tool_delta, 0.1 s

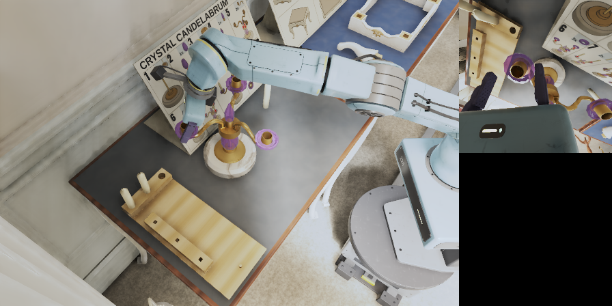R -106 670 554, -37 93 0, 0 0 100, 69. Camera 878, -1 84 55, 100 1 0

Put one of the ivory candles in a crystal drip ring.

R519483498498513502467
